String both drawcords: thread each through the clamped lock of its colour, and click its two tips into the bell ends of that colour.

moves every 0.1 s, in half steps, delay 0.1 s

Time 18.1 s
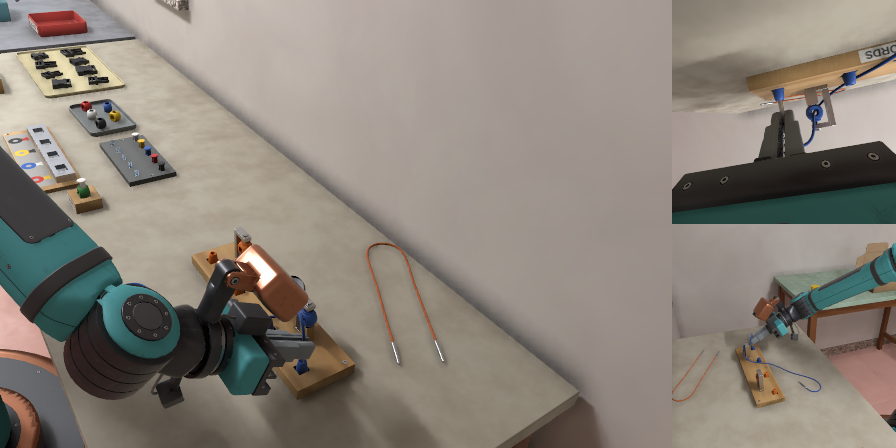C533 R500627383572548550443500582004

R499504502
R499500502499500502516
R499498502
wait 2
R492492497497500500500
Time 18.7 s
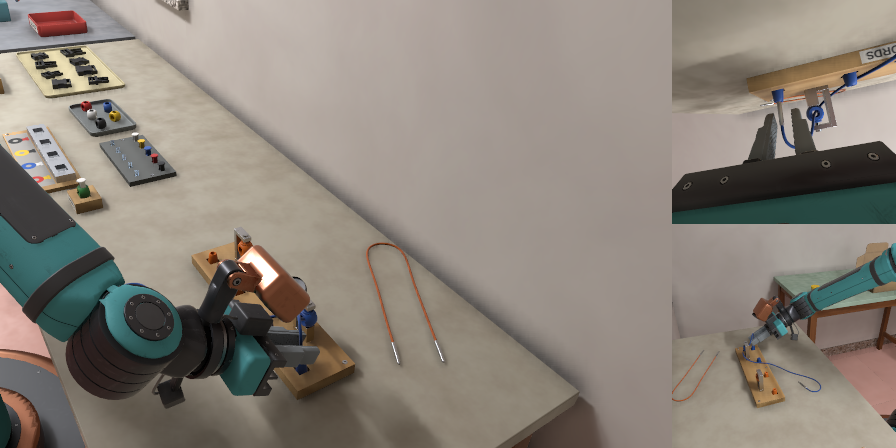C533 R500627383572548550443500582020

R476478486496498499500
R455460473490496500500
R443436470465490505497
R440420477439484510500
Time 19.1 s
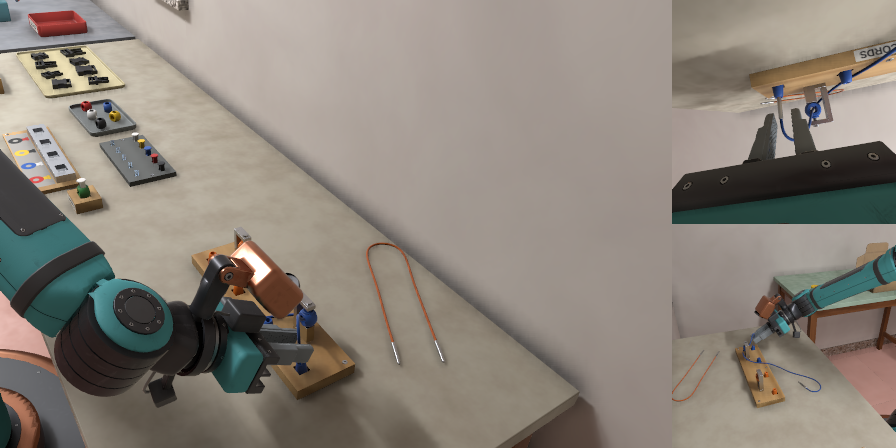C533 R496624380571550550441503581020

R439422502421478516500
R435438528416474523500
R430462550418470527500
R425482561421466529500
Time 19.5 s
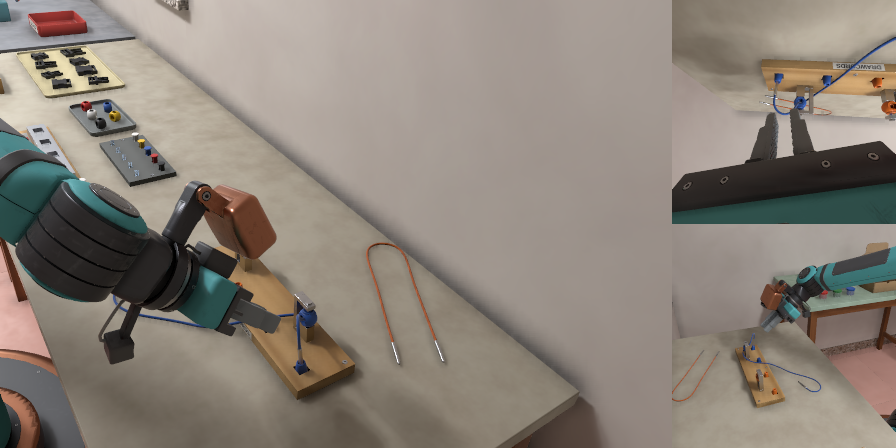C533 R486612381559574531430528565017

R421496568427462529500
R420504574435456529500
R419508579441454529500
R413512591453446523500
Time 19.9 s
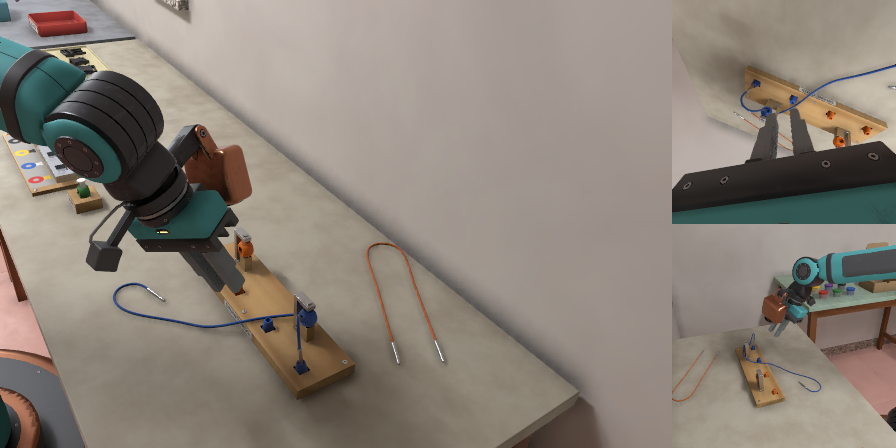C533 R473612394541591507413537533017

R406514606466436513500
R408518605473434508500
R414522594471440509500
R426524579466450509500
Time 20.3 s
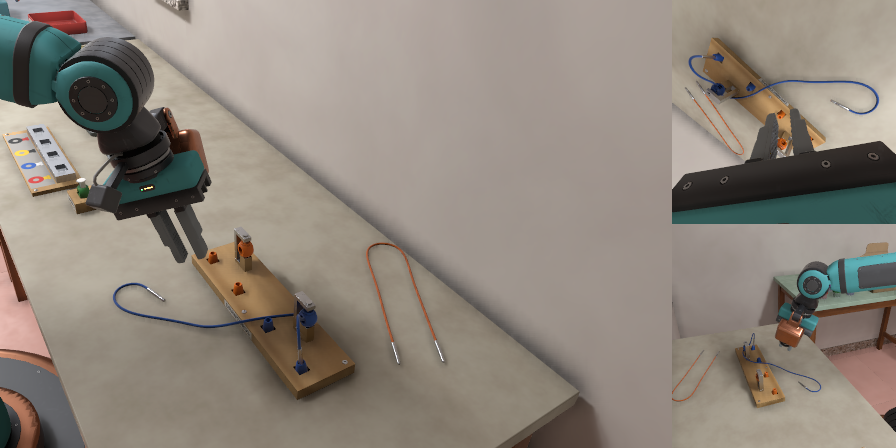C533 R458614410533594499406533493017

R436526565460458511500
R445526550454466515500
R451528538446472520500
R459530530448480519500
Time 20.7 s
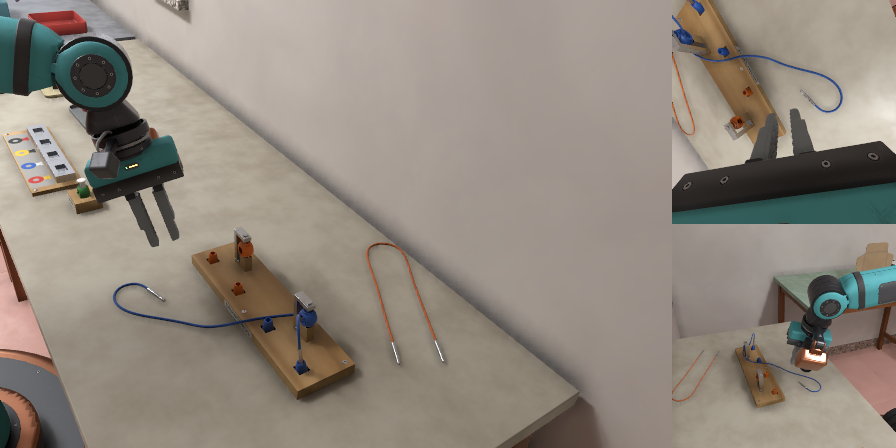C533 R448619421529594482409521464017

R466532525455486520500
R472526518467492513500
R482516509482496509500
hold
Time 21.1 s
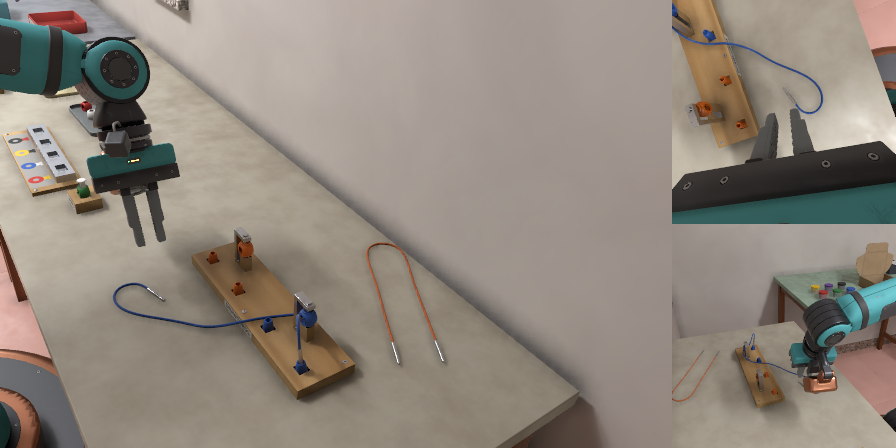C533 R442624425522589461411502454017

hold
R498500499499500502500
hold
R499502497500496500500
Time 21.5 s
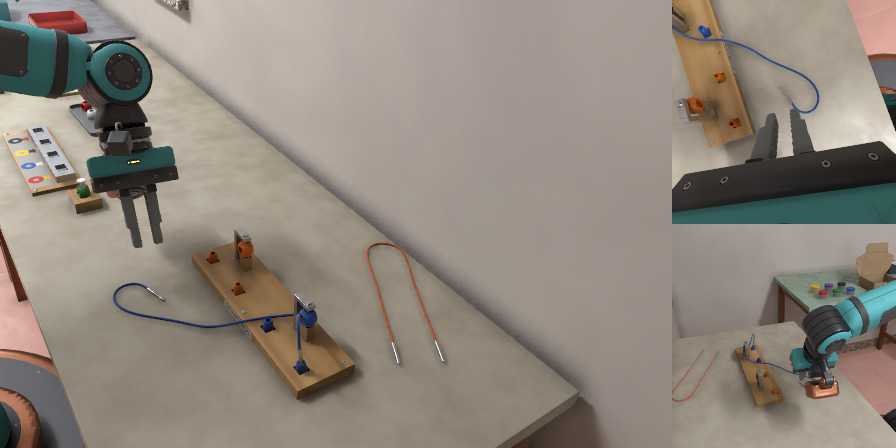C533 R442624425521589460412500453017

R501516489500482500500
R503532477500466500500
R505546466500454500500
R506550461500448500500
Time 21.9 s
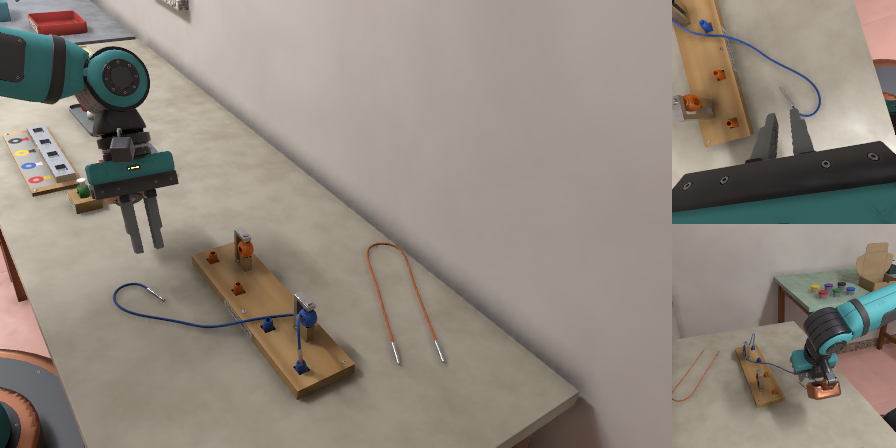C533 R442628423526589462418500443017

R507546468500456500500
R505540476500470500500
R504536487500484500500
R503532492
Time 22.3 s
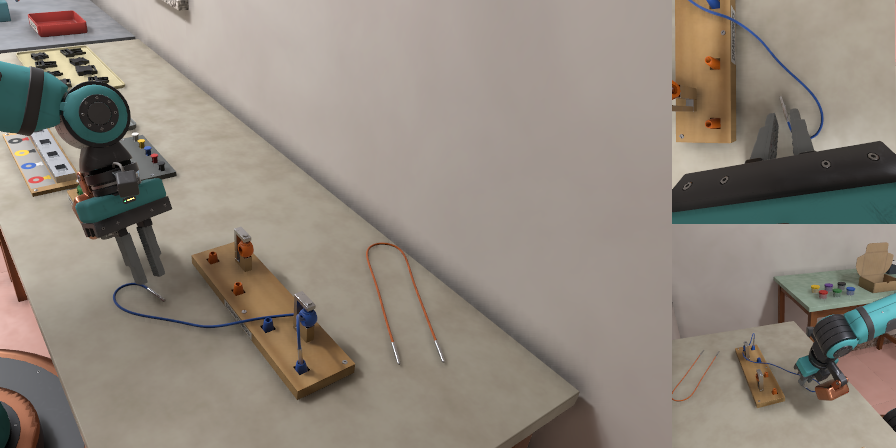C533 R444635417533589469433500426017

R503520497
R500510497500500500483
hold
R499502498
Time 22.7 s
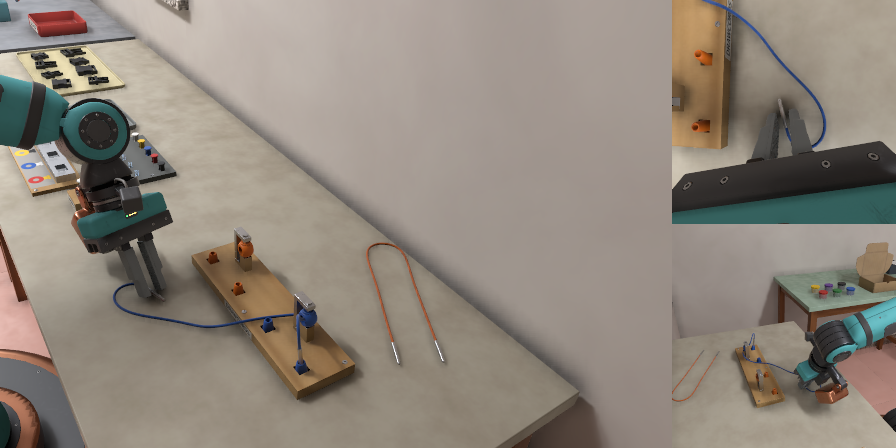C533 R444639417534589470434500424004

hold
R499502498500500500500
hold
hold
R502474499509504498500
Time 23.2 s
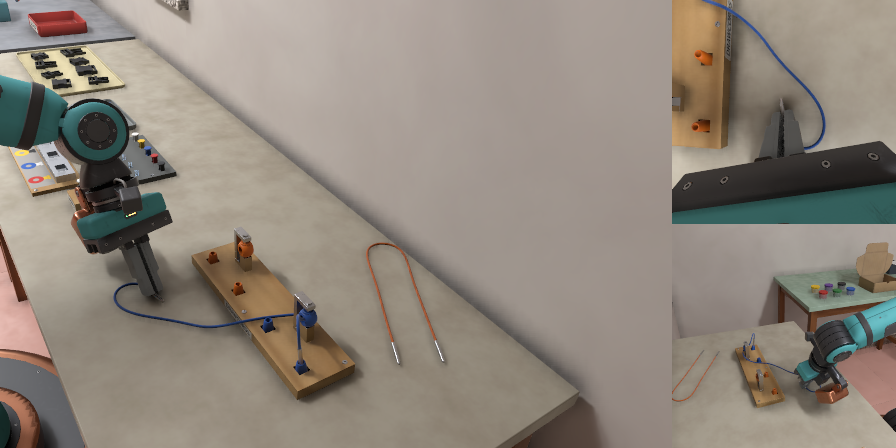C533 R444639417534589470435500424004

R505448493517508496500
R514430485534518494500
R520432477546528491500
R531438468553536492500
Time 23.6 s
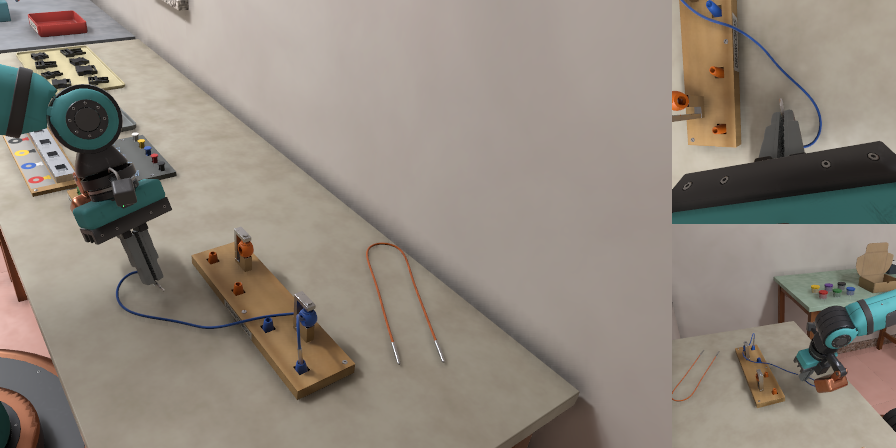C533 R446630415534592482428514431004

R548448450549550495500
R567456431545564499500
R583468412539578501500
R594476396533590498500
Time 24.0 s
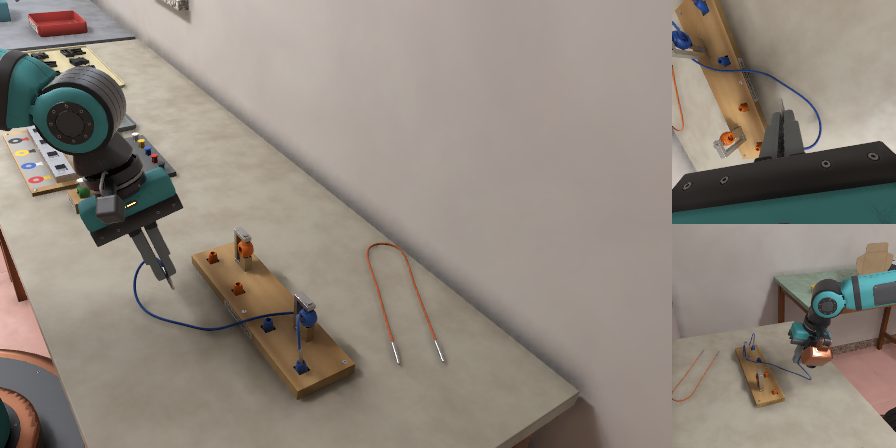C533 R456622405533594497411530465004

R595482393535588492500
R585484404543576483500
R574484421554562474500
R569480448564552468500
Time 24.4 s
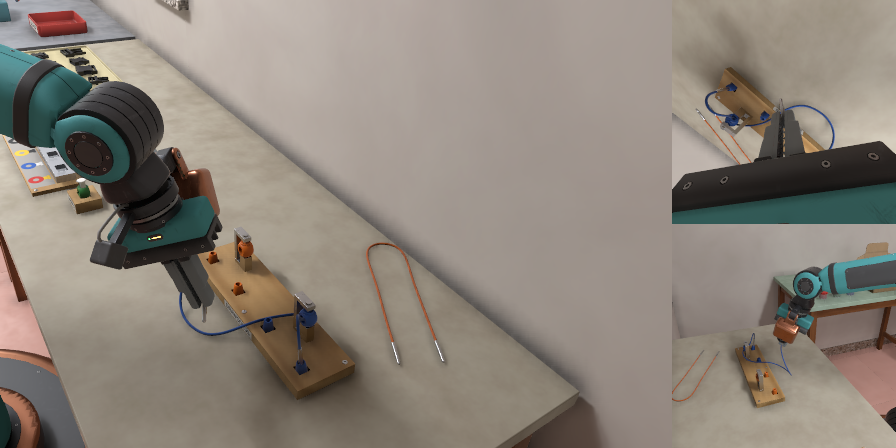C533 R471619389539592505409538517004

R568476473571548467500
R562474510582544468500
R551476541592542470500
R537486562597540475500
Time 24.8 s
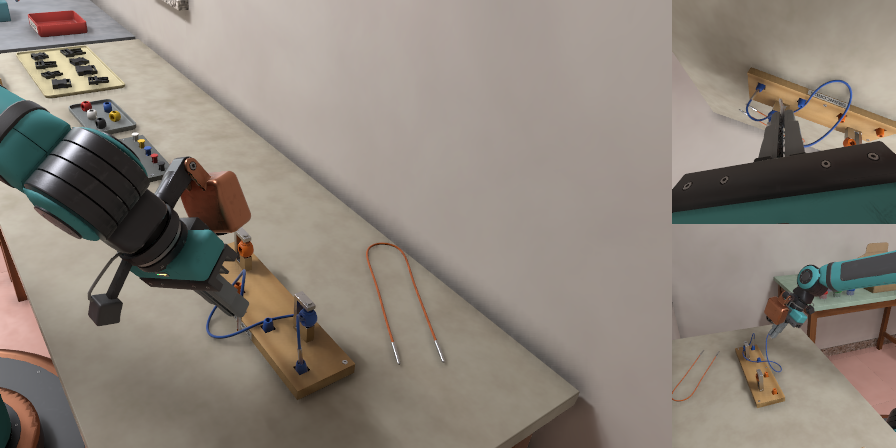C533 R482616388559575530426535557004

R530502568597536481500
R521522557582528488500
R515538540562520494500
R507546523537512499500
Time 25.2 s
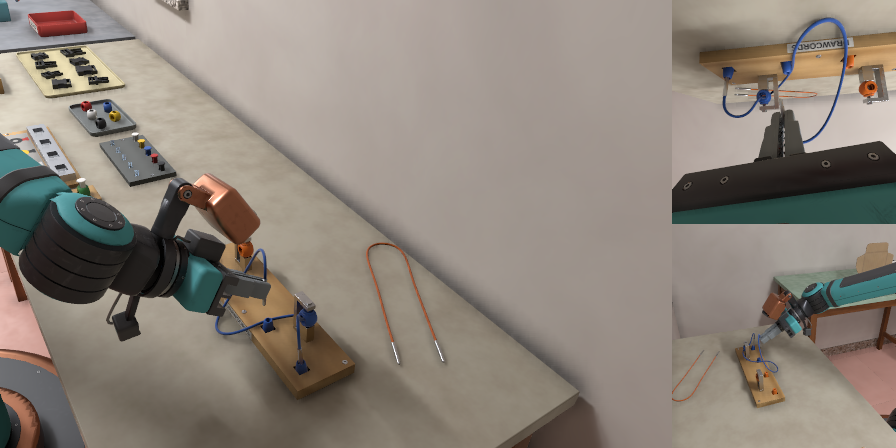C533 R486618397572549549441507580004

R502548514
R498536506
hold
hold
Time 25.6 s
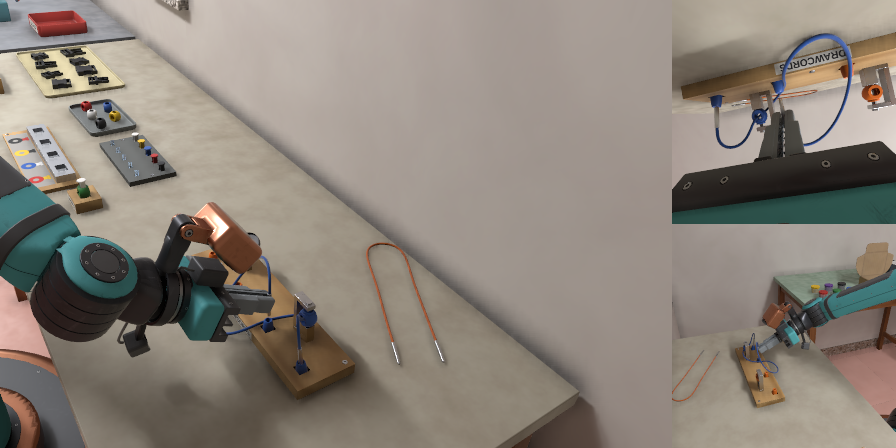C533 R487625399573546551443500582004

hold
R499498502
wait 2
R498504499501500498500
R498510499
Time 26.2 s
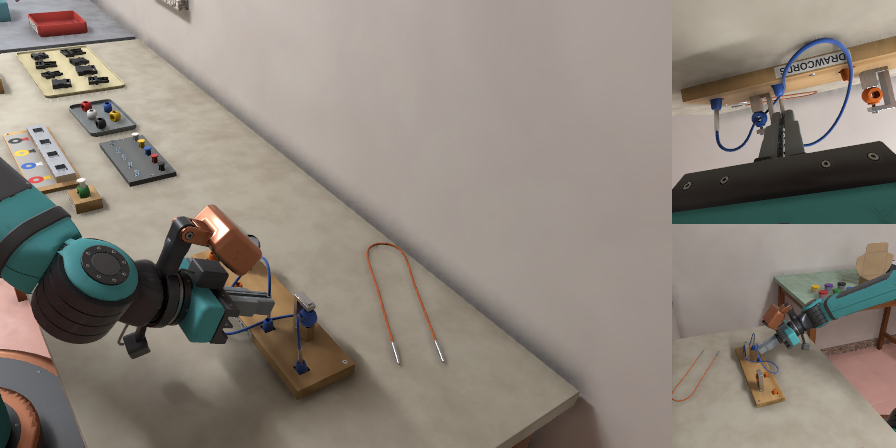C533 R487625399573546551443500582004

R498516499
R497518500
R497518500
R497520500
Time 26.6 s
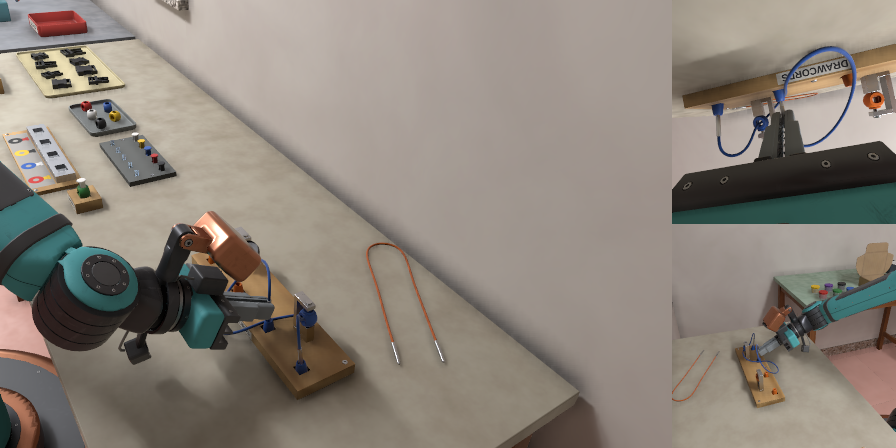C533 R487628399573545551443500582004

hold
hold
hold
R499504502
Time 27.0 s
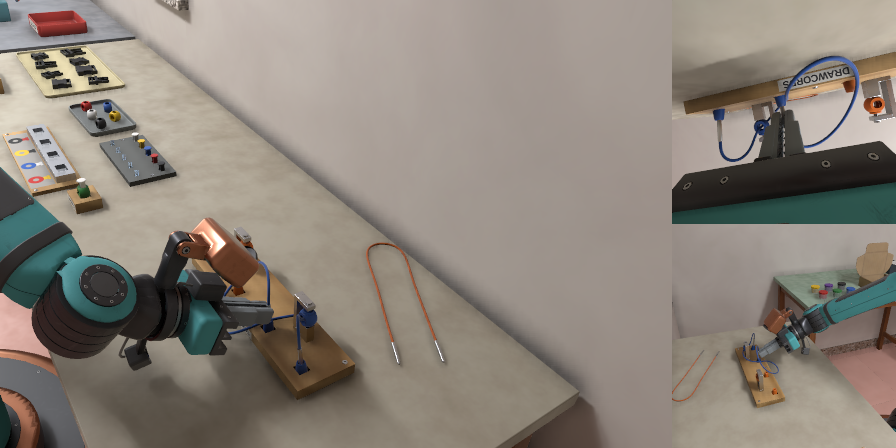C533 R486629399574544552443500582004

R497500500498500503516
hold
R497498500
hold
R495492497
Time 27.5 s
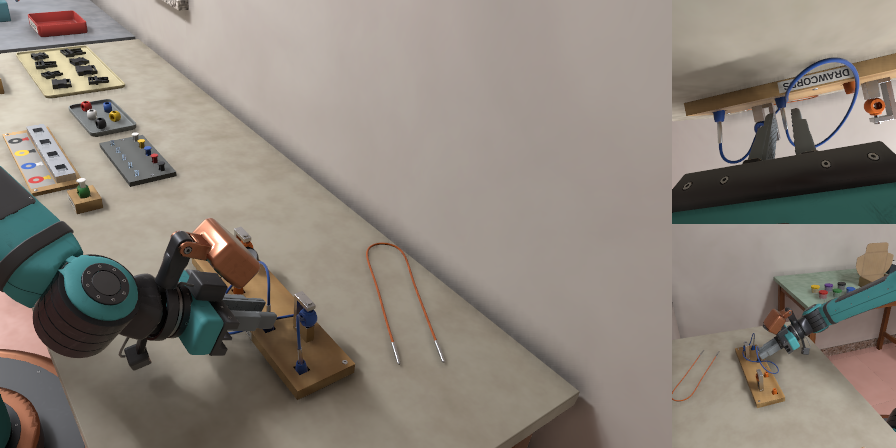C533 R486629399573545551443500582020

R479482485499498502500
R462466474493498503500
R454444468473492508497
R462430468450488516500
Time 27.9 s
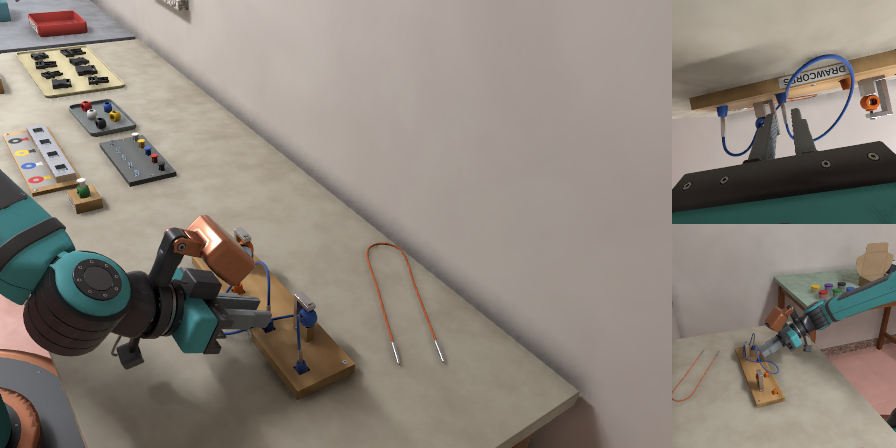C533 R483626396572547551442501581018

R488430476432484522500
R518438483424484527500
R549458491421482530500
R569474498421478531500
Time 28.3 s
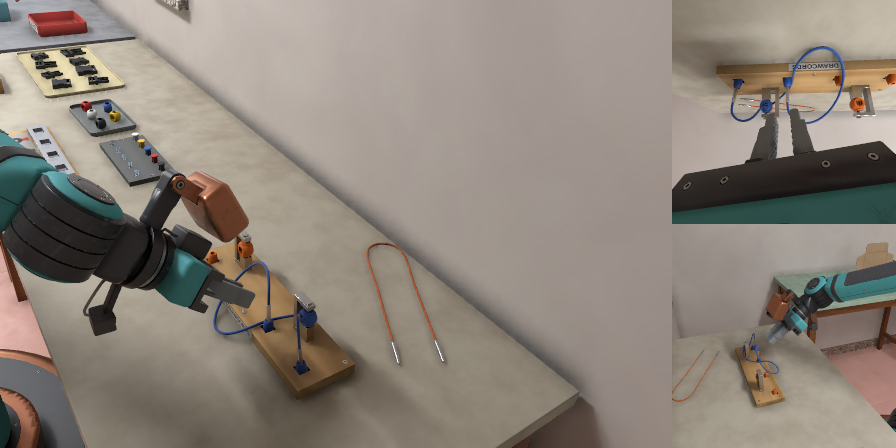C533 R482615393560572534433522571017

R585488503421472534500
R596496506423468536500
R611504512435460526500
R626510519453452515500
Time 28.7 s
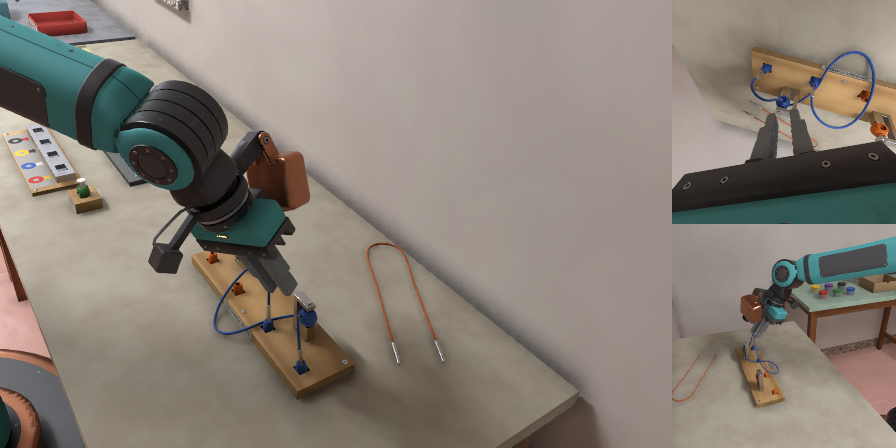C533 R496614393540591505417534545017

R632520525473442513500
R632532528485438518500
R612546525493440535500
R588554519493448550500
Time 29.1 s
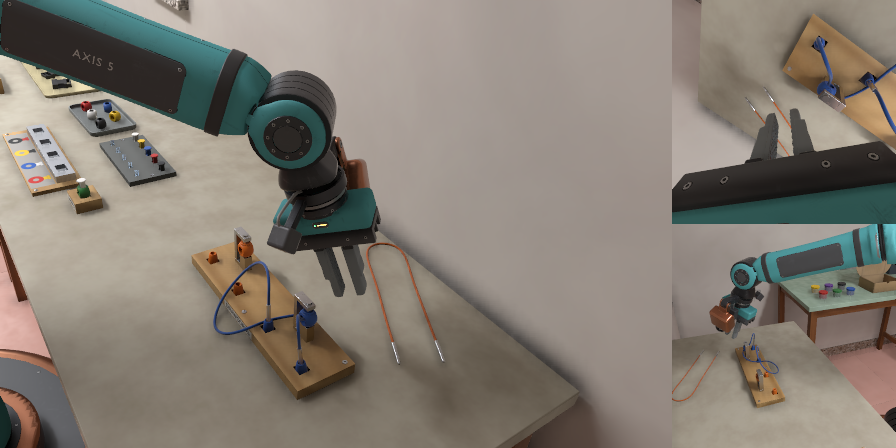C533 R518618397530595501405530510017

R557552513493462550500
R536544507493476542500
R518526503496488526500
hold
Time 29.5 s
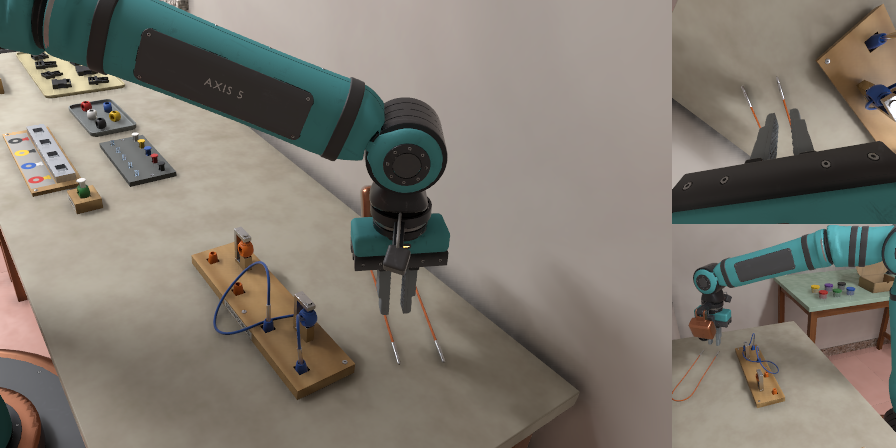C533 R529626399503600501401503488017

hold
hold
hold
R498520502
R496542501500498500500
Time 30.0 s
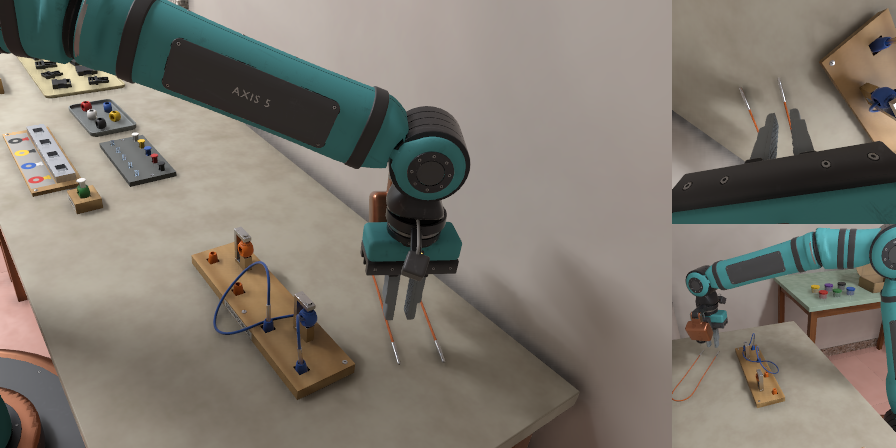C533 R529627399500600500401500487017

R496554501
R498552502
R498542502
R498534502
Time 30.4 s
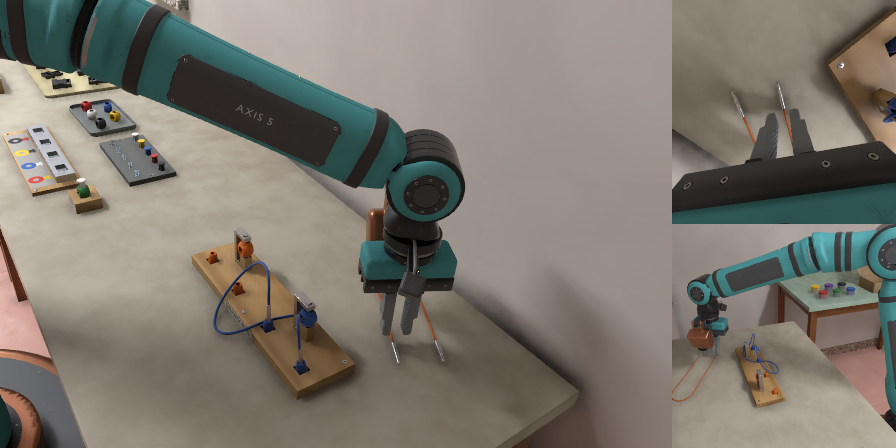C533 R529636400500600500401500486017

R496522501
hold
hold
hold
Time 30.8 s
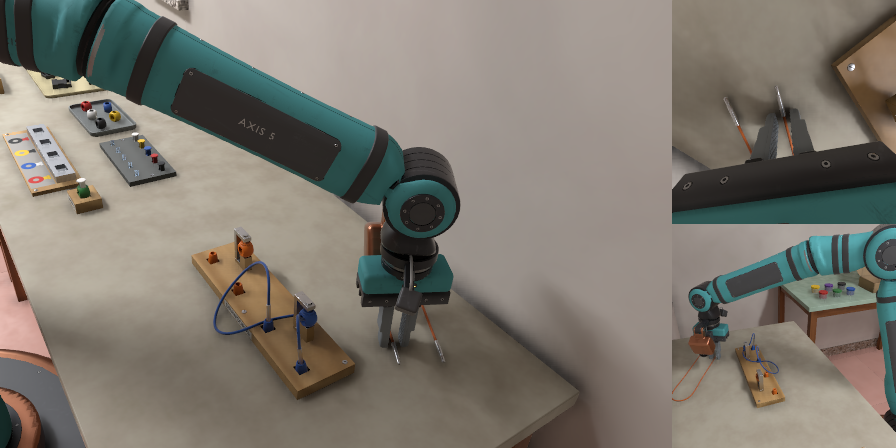C533 R529640400500600500401500486017

R498500500500500500483
hold
hold
hold
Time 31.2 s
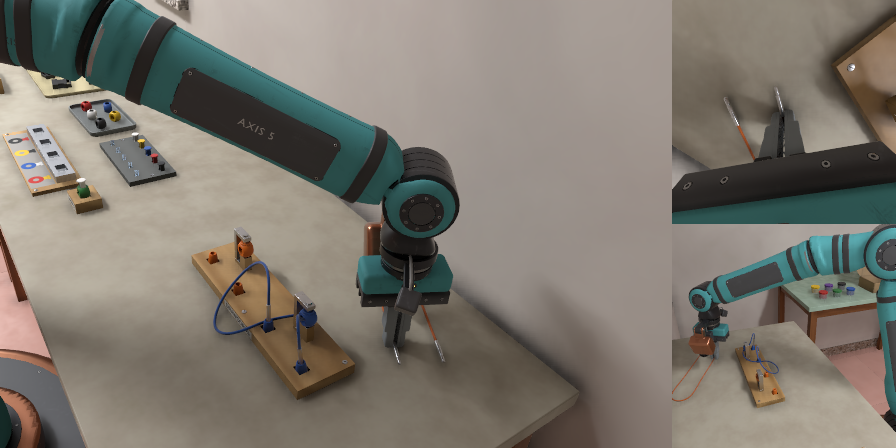C533 R529640400500600500401500486004

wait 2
R499472504500506488500
R499442508500516474500
R488414529504534452500
R470406551510548441500
R445422581519562447500
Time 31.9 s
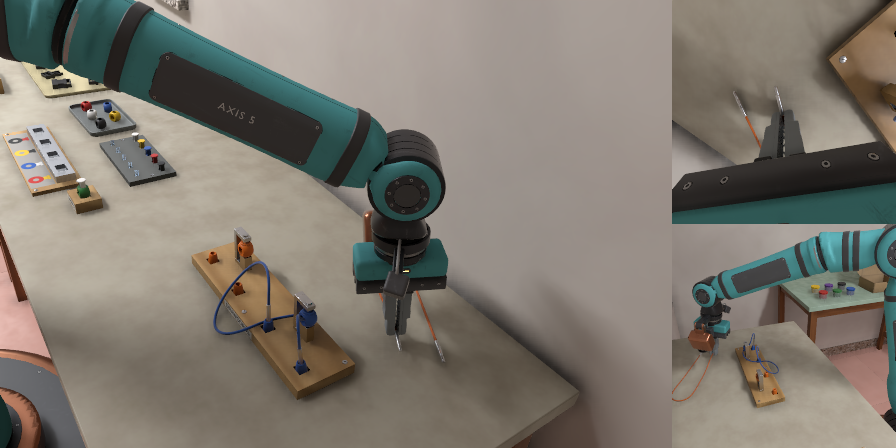C533 R528631402516599500401516498004

R422442604525568465500
R408468620532572484500
R399486626535572500500
R390498623532572518500
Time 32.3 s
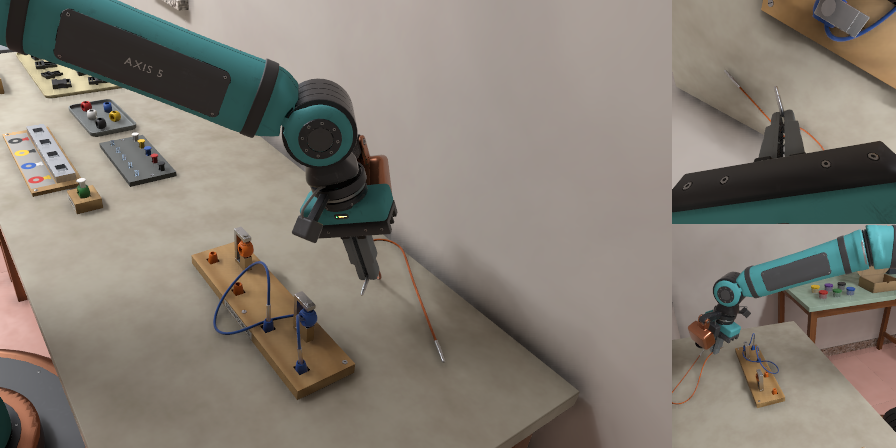C533 R516622419536593502414532539004

R383506613525570534500
R387514589512564550500
R395520562504554557500
R417524530497538548500
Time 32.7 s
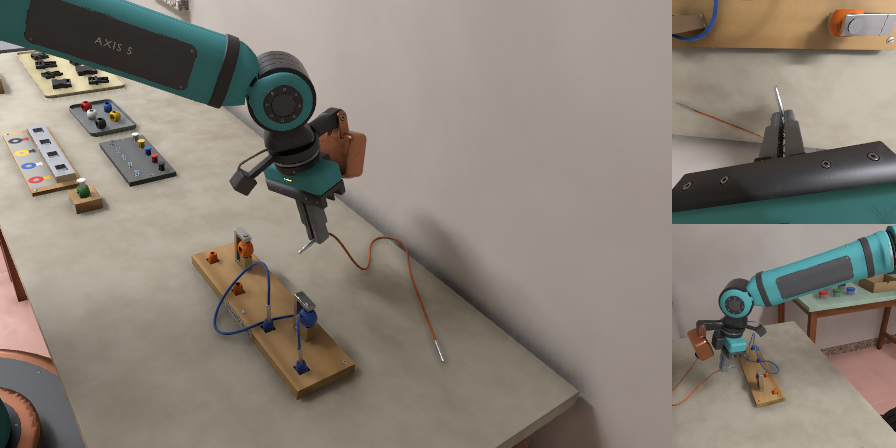C533 R497624437519598503433511573004

R437524506497524534500
R460516497
hold
R492500497
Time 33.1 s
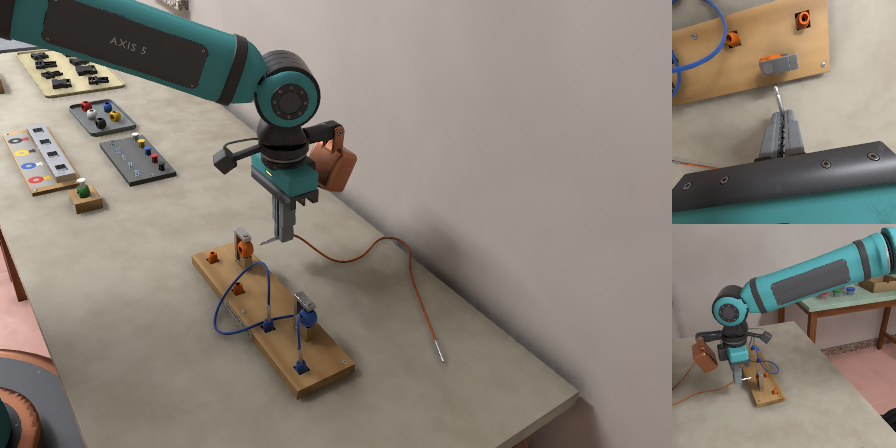C533 R488627439501600500442500582004

hold
hold
hold
R492498494
R485498490
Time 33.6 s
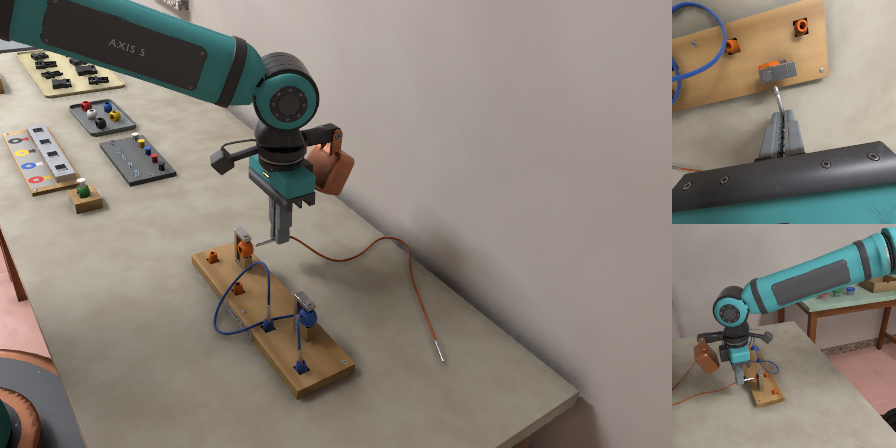C533 R487628439500600500443500582004

R477498484
R475498483
R474498482
R474498482
